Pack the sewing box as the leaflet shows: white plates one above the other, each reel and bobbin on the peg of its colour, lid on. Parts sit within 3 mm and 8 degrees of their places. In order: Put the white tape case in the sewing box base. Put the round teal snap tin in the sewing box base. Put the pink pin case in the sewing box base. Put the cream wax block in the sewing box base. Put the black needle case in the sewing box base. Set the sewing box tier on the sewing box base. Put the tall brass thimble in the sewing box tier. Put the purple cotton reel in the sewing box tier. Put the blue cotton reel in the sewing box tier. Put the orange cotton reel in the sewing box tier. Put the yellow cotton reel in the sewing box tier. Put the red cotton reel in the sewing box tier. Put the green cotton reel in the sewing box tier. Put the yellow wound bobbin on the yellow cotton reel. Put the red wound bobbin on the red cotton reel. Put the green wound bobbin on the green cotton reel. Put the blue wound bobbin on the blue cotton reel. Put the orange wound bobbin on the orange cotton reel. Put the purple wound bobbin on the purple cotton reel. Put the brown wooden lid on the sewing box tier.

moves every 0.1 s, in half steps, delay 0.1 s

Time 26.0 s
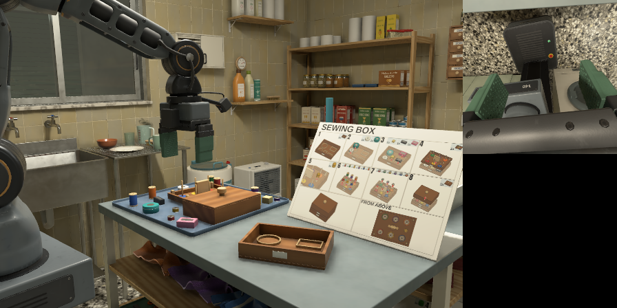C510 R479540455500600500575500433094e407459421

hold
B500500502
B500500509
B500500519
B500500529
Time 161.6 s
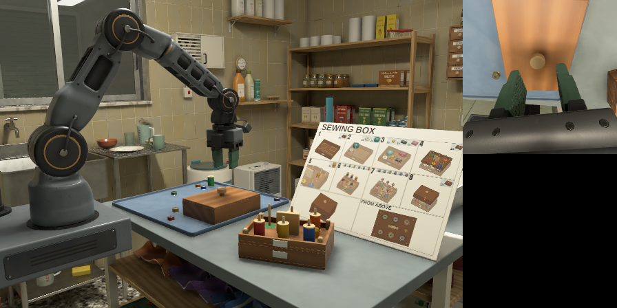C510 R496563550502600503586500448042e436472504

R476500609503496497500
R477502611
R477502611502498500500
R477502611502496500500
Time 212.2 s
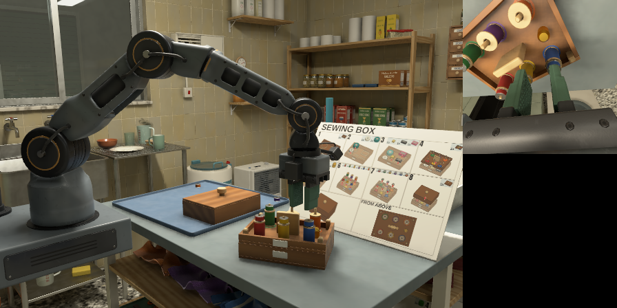C510 R539567466501600500572499431027e459483474

R455490597
R456496599
R456498599
R454500600
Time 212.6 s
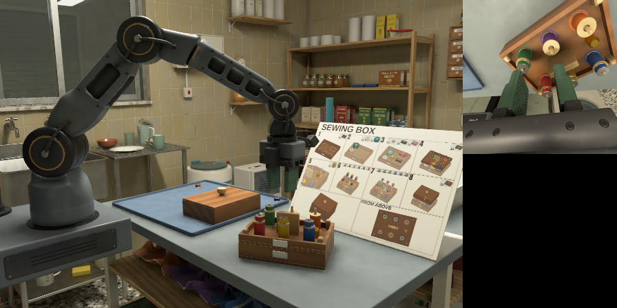C510 R529565487501600500572499431037e452477483

R454500600500498502500
R455500597
R458500599
R456500599
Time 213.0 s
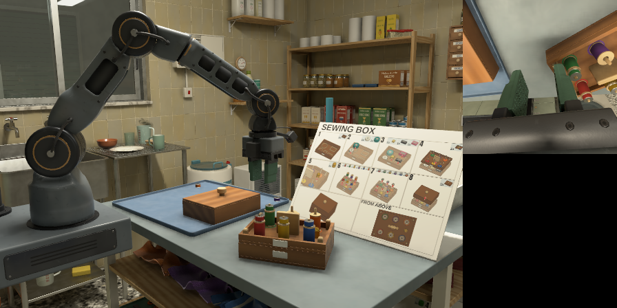C510 R519565508500600500573500432037e447474491

R456500599
R455500597
R456500599
R456500599500498500500
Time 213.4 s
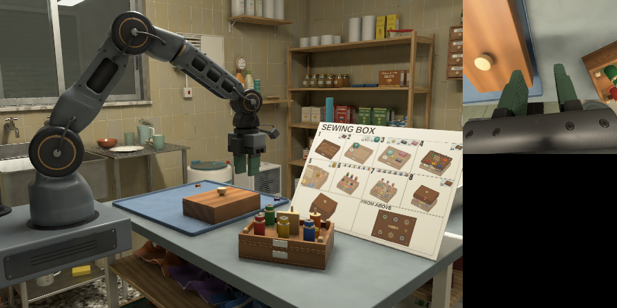C510 R510565530500600500573500432037e443473499

R457500597
R456500599
R456500599
R458500599
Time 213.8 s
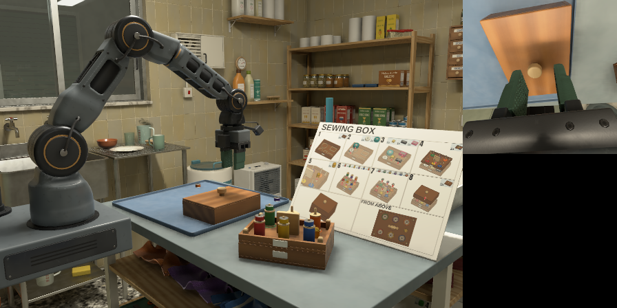C510 R500565551500600500573499432037e440475508

R456500599
R455500597
R455500597
R456500599
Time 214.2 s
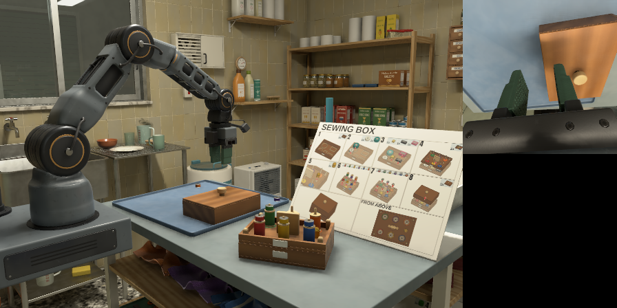C510 R491565572500600500574500432037e438480518

R456502599
R458502599
R457506597502498500500
R457514597
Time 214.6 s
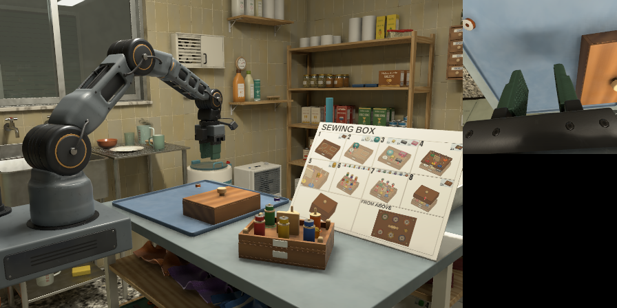C510 R481565594500600500574500432037e436488529

R459526595
R460538590
R466558579
R472572561
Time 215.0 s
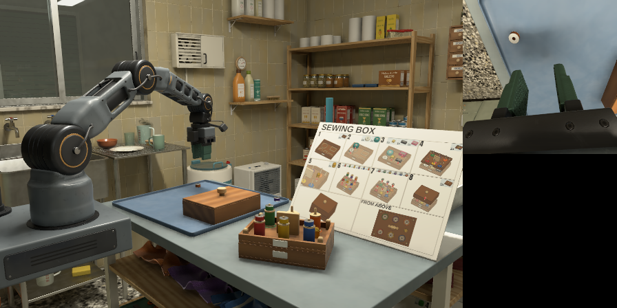C510 R472571614500600500574500433037e434504542

R484574538
R494560518
R501534504
R502512500
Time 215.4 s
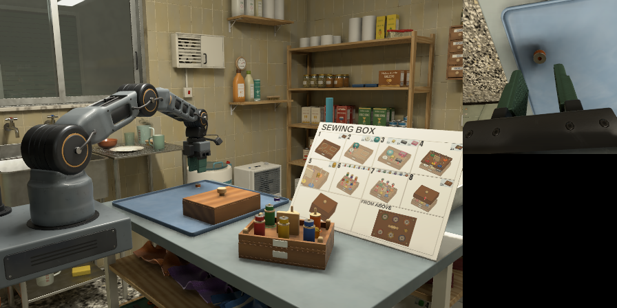C510 R469585621500600500574500433037e434514546

hold
hold
hold
hold
R500512500
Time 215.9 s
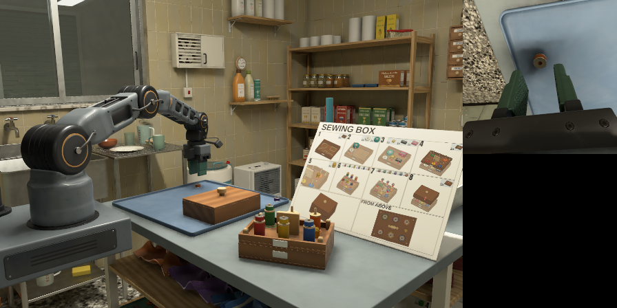C510 R469586621500600500574500433037e434514546

R500528500
R500542500
R500546498
R500540498
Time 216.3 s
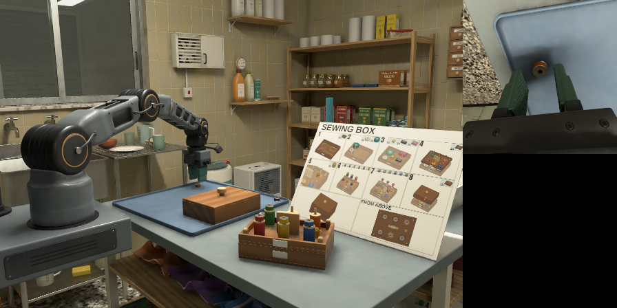C510 R469593621500600500574500433037e435518547

R500530500
R500516500
hold
R500500500
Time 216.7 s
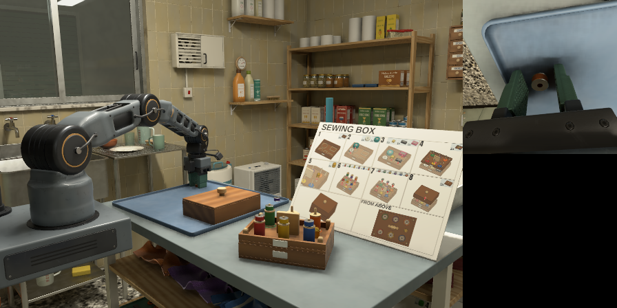C510 R469598620500600500574500433037e435520547

R500500500500500500480
hold
hold
hold
hold
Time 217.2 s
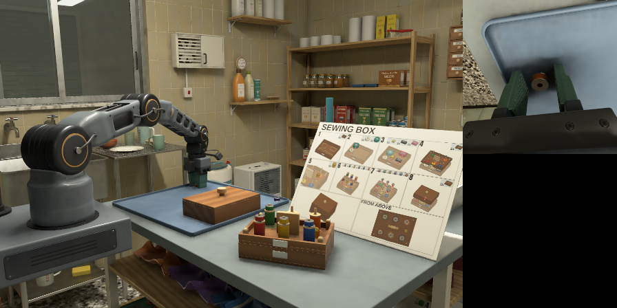C510 R469598621500600500574500433031e435520547

hold
hold
hold
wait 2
R500478500
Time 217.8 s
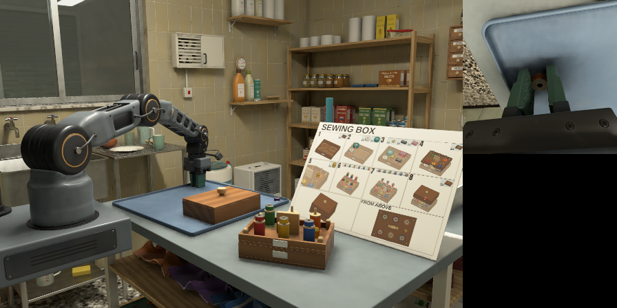C510 R469598621500600500574500433020e435520547

R502452498
R508424488
R513412475
R523414456
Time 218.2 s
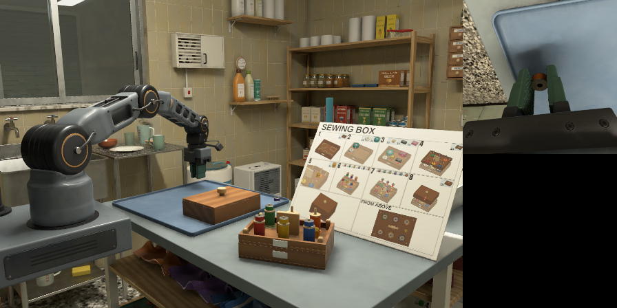C510 R470584618500600501574500433020e435510544

R534424438
R542444421
R547462414
R550478409
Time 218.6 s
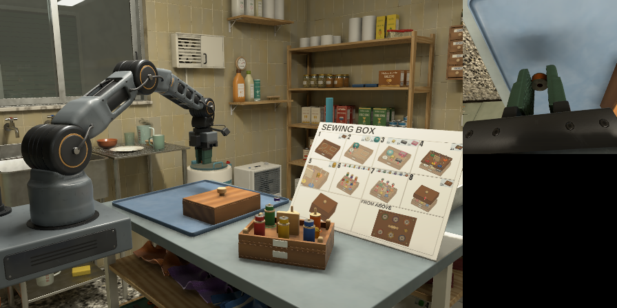C510 R479571602500600501574500433020e437494534

R552488407
R553494405
R553498405498502500500
R553500405
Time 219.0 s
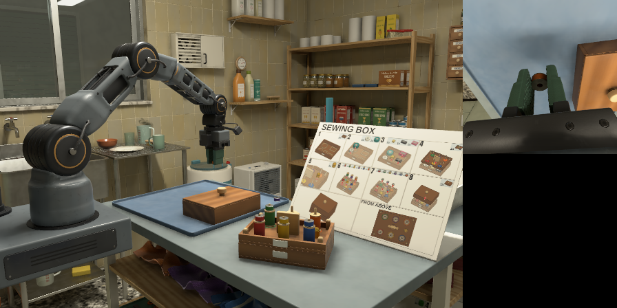C510 R490569582500600501574500432020e440485523

R552500407
R551500405
R553500405
R553500405
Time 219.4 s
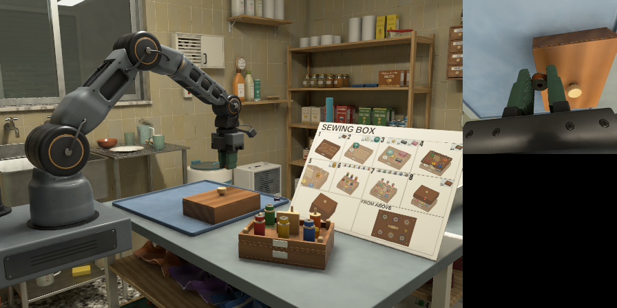C510 R501569562500600500574500432020e444481513

R552498407
R552500407
R552500407
R552500407500502500500
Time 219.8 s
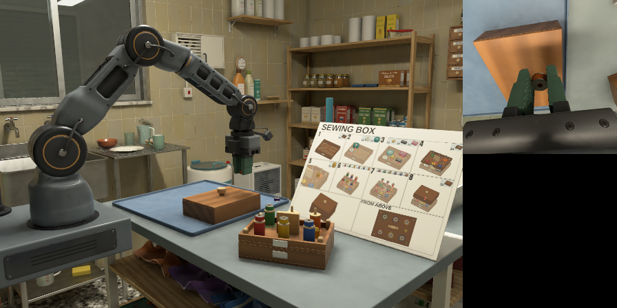C510 R513569542500600500574500432020e448479504

R551500405
R553500405
R552500407
R552500407
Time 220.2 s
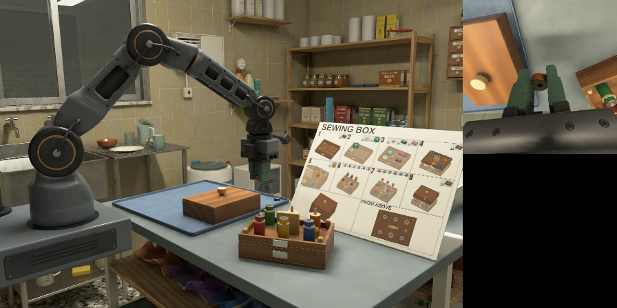C510 R524569522500600501573500432020e453480496

R554500407
R554500407
R553500405
R551500405
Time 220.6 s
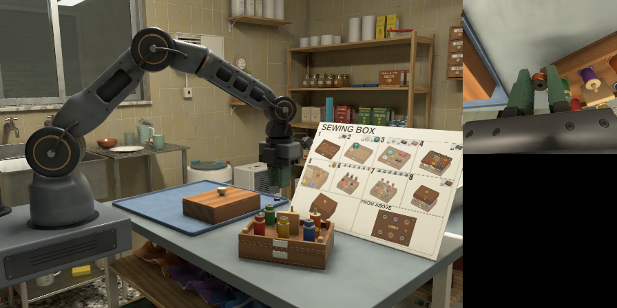C510 R535569502500600501573500432020e459484488

R551500405500502498500
R552500409
R551502411
R538512430
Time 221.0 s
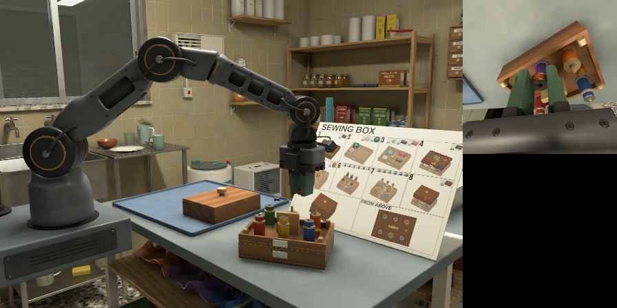C510 R546569482501600501573500431020e466492479

R526520451
R513516477
hold
hold
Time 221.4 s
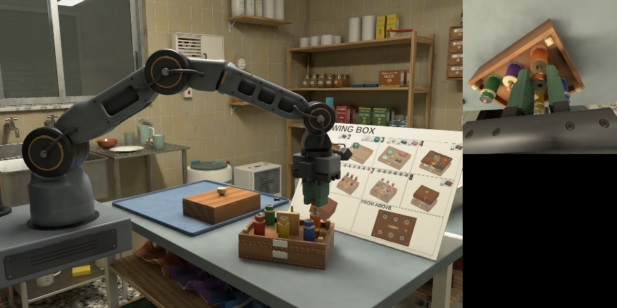C510 R550572475501600500573500431020e469496476

hold
R500502500
R500506500
R500510500
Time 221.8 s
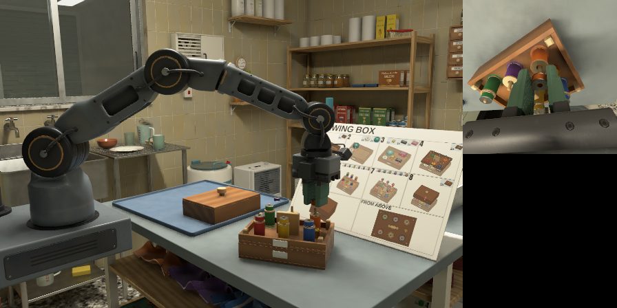C510 R550573475501600500573499431020e469496476

R500512500
R498514500
R498512500
R500512500
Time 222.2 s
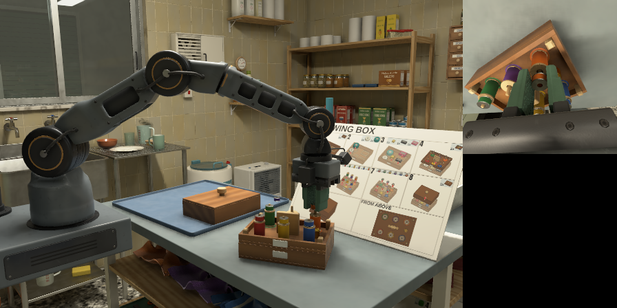C510 R550575475501600500572500431020e469497476

R500512500
R500512500
R500512500
hold
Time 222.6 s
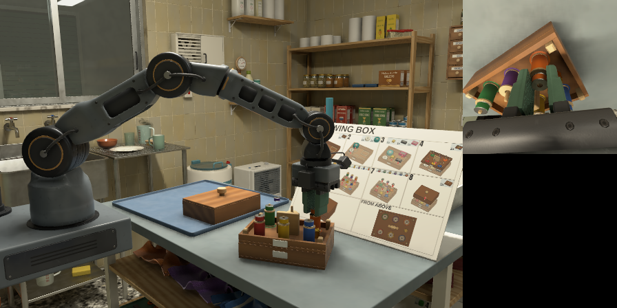C510 R550578475501600500572499431020e470498476

hold
hold
R500500500500500500510
R500500500500500500507
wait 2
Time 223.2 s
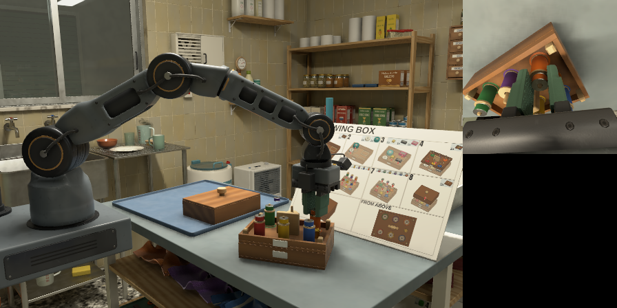C510 R550578475501600500572500431030e470498476

hold
hold
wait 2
R500480502
R500458508
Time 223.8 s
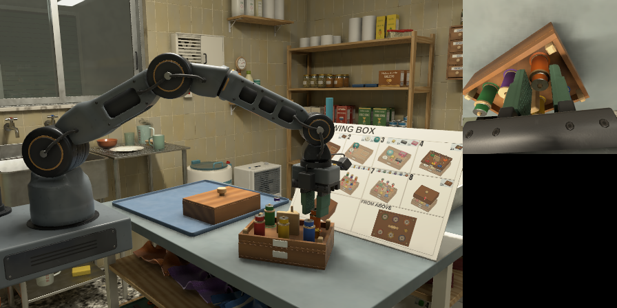C510 R550577475501600500572500431027e470498477

R495444534
R491446563502500500503
R488460588
R484476597502500500500
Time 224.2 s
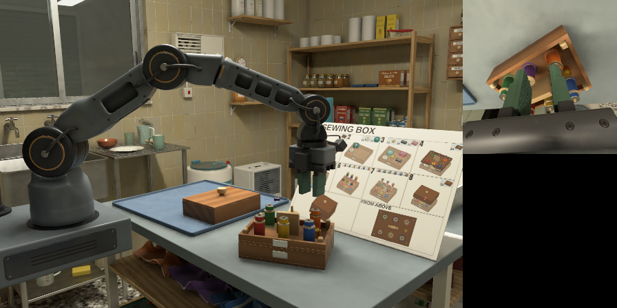C510 R548566487501600501572500431027e466492482

R485488601502498498500
R485496603
R486498605
R485498603502500500500
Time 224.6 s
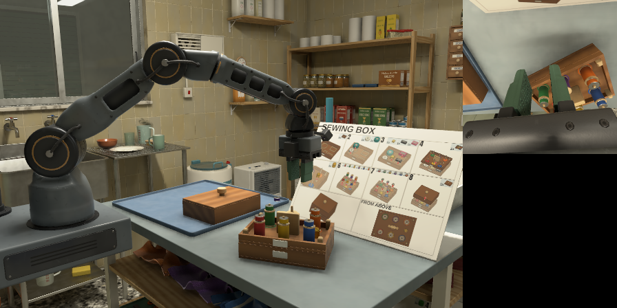C510 R545565509502600502573499432027e464491491

R485500601503500497500
R485502601
R483502604502498500500
R485502603502498500500
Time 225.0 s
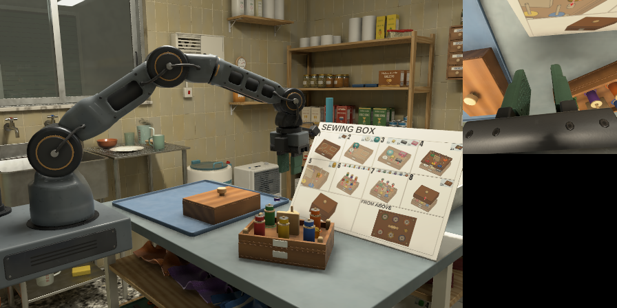C510 R541565532503600503573500432030e463493501

R485506603503498497500
R485514601
R486526597
R487538593502500498500
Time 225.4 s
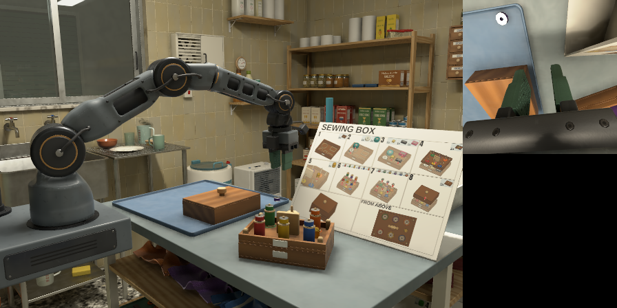C510 R538568553504600504574500433030e463501511

R489558580503498497500
R491570563
R496568538
R499556516502500500500
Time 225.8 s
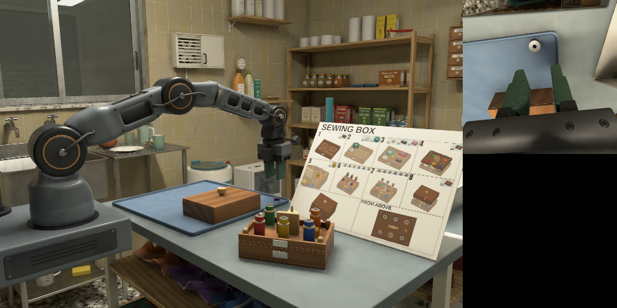C510 R536581567505600505574500433030e465512519

R499532504
hold
hold
hold
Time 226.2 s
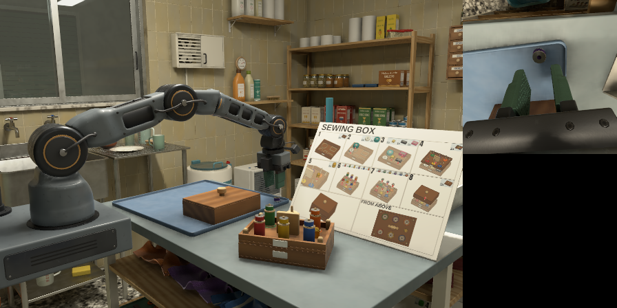C510 R536585568506600506574500433030e465514519

R502514500
R502528502
R502542502
R500544500
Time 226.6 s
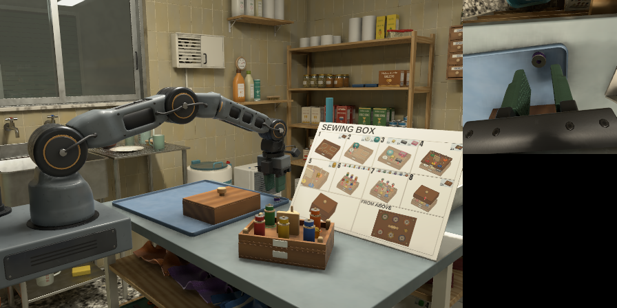C510 R536590568505600506574500433030e466517520

R500542500
R500530500
R500516500
hold
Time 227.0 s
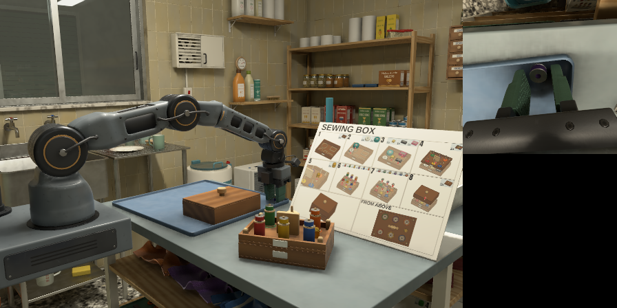C510 R536597568505600506574500433030e466521520

hold
R500500500500500500487
hold
hold
hold
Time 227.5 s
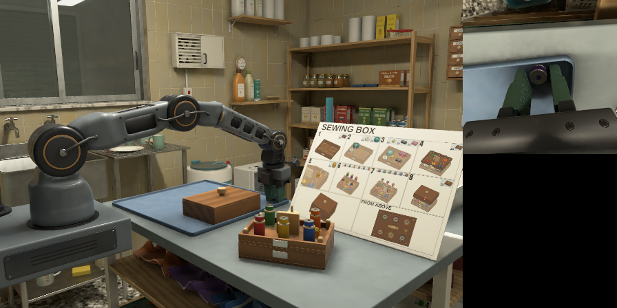C510 R536597568505600506574500433021e466521520

hold
hold
R500500500500500500496
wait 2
R500478500
R500454500
R500426498
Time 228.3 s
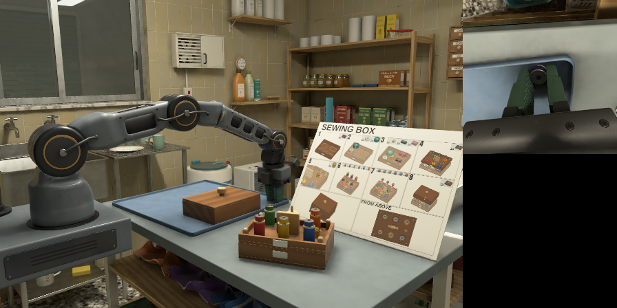C510 R536594568506600506574500433020e466518520

R500412492500496500500
R502410469500492500500
R500424443500490500500
R499442418500490500500
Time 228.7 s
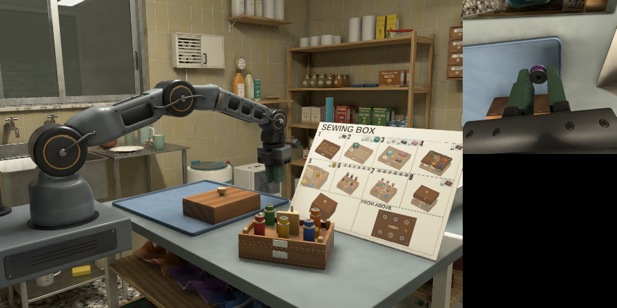C510 R536577564506600507577500436020e463505515

R498462406500490500500
R499480398500490500500
R500488396498488500500
R500494396498488502500
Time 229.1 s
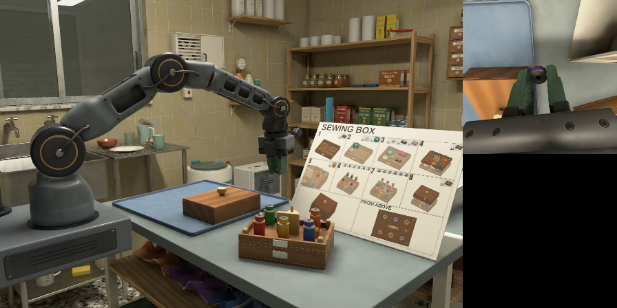C510 R536569543506600508582500442020e460492504

R500496396498490502500
R500498396500490500500
R498500396500488500500
R498500396500488500500
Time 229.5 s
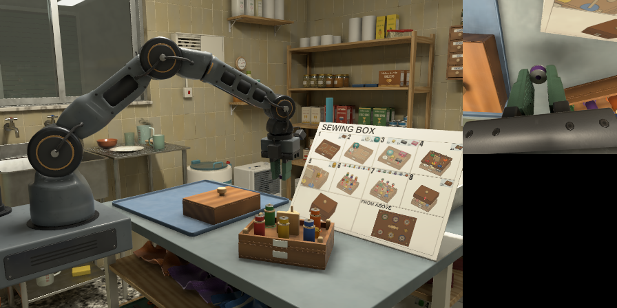C510 R536569521505600508586500449020e459485493

R500500396500490500500
R501500398500490500500
R501500398498490500500
R499500398498490500500
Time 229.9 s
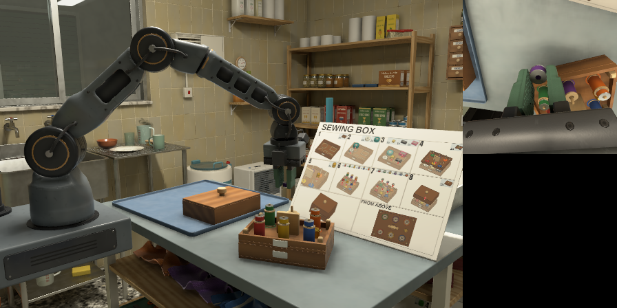C510 R536569499504600509590500456020e458483484

R499502402500490500500
R500512424500490500500
R499520449
R499516476498496500500
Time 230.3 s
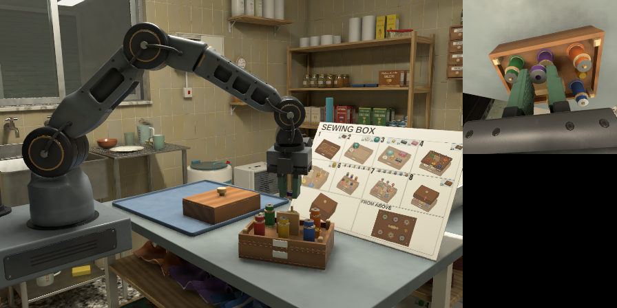C510 R536570480503600509593500463020e459483477

hold
hold
hold
hold
R500502500
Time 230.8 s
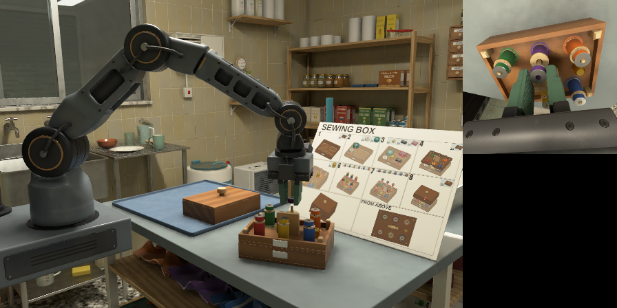C510 R536572478503600508593500464020e459483476

R500506500
R500510500
R500512500
R500512500
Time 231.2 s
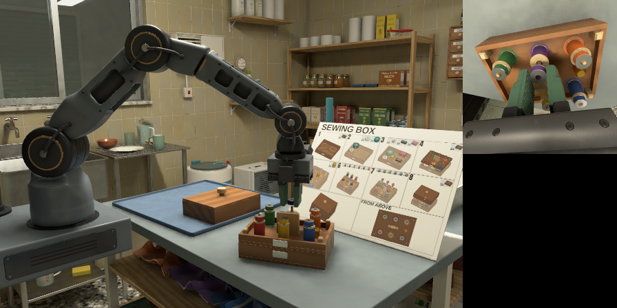C510 R536573478503600508593500464020e460484476

R500512500
R500514500
R500514500
R500512500
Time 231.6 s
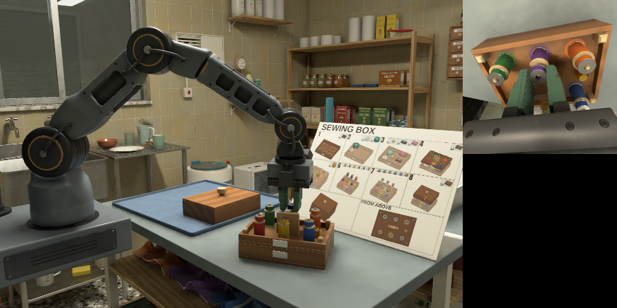C510 R536576478503600508593500464020e461485476

R500510500
hold
hold
R500500500500500498510
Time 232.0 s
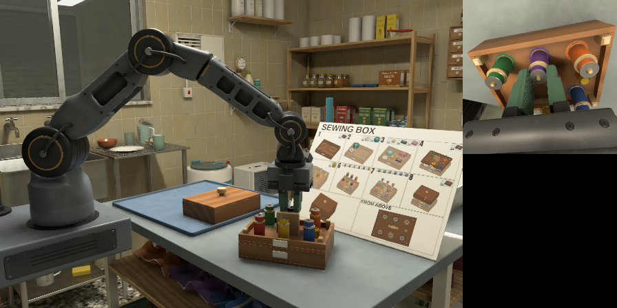C510 R536578478503600508593500464020e461486476

R500500500500500498507
hold
hold
hold
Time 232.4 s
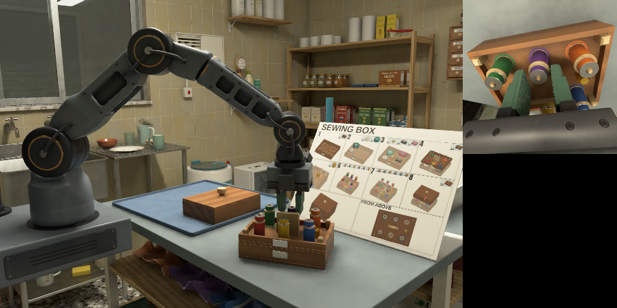C510 R536578478504600508593499464027e461485476

R500500500
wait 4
R500478500
R495458507500496502500
R480446529500486500500
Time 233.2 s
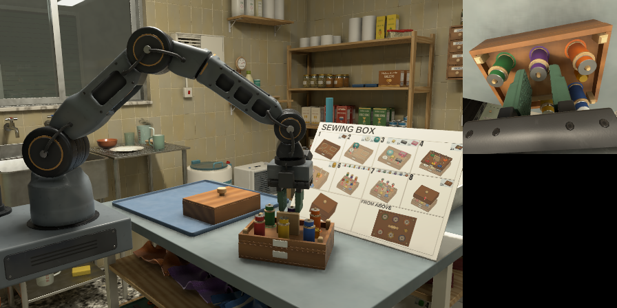C510 R536573478504600508594499465027e459484476

R465448555498478500517
R452460574496474501500
R444476584497474503500
R443488588497474503500
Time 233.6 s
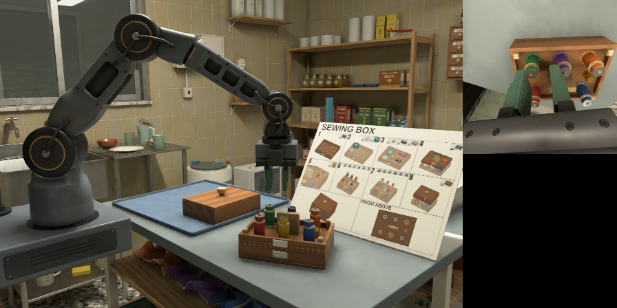C510 R527565493502600506598499482030e451476482

R441494588498472500500
R441498588498472500500
R443500586496474501500
R445502587496474501500
